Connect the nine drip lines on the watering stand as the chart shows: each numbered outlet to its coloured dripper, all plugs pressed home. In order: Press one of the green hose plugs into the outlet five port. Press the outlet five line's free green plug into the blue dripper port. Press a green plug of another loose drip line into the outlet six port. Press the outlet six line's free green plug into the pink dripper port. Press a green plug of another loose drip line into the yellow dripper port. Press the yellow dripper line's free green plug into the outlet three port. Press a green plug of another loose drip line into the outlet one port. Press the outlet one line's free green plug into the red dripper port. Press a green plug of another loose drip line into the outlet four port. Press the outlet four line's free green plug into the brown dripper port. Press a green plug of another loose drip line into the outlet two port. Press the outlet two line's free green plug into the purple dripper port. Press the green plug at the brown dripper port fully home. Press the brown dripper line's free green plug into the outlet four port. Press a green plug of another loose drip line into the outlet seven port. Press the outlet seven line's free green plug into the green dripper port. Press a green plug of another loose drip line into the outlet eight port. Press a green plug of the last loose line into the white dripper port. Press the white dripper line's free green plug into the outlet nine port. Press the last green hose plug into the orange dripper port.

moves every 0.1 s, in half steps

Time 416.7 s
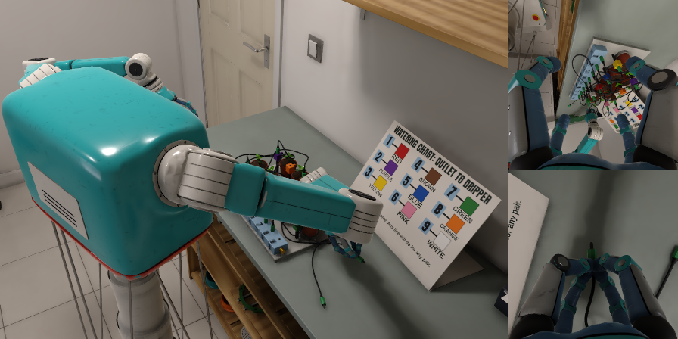C537 R568730470551576459421560513000t500494619i505500618m500508621r490500621e554660427 L444692572551585484502517599099t500556623i556500623m500444623r444500624e345651576

R425462493568534468500
R429470495571534471500
R433476499573534475500
R439480504574532483500
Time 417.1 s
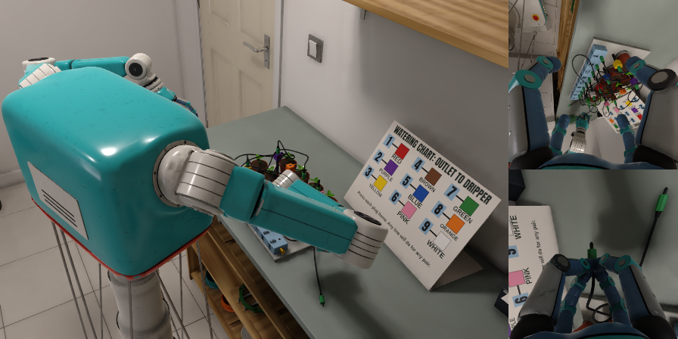C537 R553724470561578486443555561000t500494619i505500618m500508621r490500621e553664415 L444692572551585484502517599099t500556623i556500623m500444623r444500624e345651576

R441484511575532487500
R443488518578532494500
R443492525578530500500
R442494532578528503500
